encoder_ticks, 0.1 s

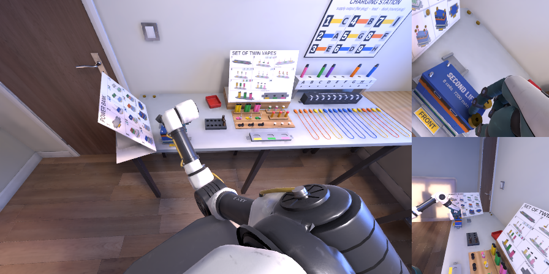R joints 30 -4 93 -13 -84 12, 579 -234 103, 1 -1 -100, 97 -25 2, 0, tips 4 37 125, 27 56 125, 7 44 77, -10 40 68, -21 39 61. Torso joints 348. Base. Head -32 47. Camera 77 -45 646, 55 -36 -75, -53 -85 2
2386,2003,3108,1898,1095,2184,0,4,37,125,27,56,125,7,44,77,-10,40,68,-21,39,61,348,0,0,2048,1683,2583

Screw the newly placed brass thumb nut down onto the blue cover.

2386,2003,3108,1899,1095,2183,0,17,46,122,21,46,120,7,44,77,-10,40,68,-21,39,61,348,0,0,2048,1684,2583
